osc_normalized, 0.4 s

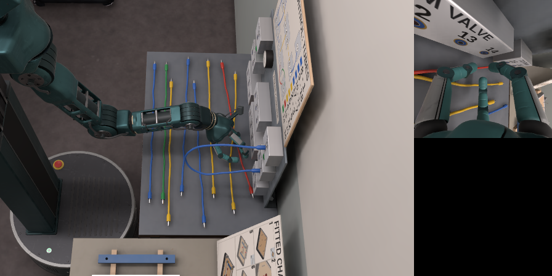R 648 -51 886, 64 -50 -58, -33 -86 39, 26, tips 0 -22 153, 18 11 153, -19 11 152. Base. Camera 426 -769 2428, 7 45 -89, 100 -3 6

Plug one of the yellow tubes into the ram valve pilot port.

[0.019, -0.029, -0.092, -0.025, 0.028, -0.017, 0.64, 0.000, 0.000, 0.000, 0.000, 0.000, 0.000, 0.000, 0.000, 0.000, 0.000, 0.000, 0.000]
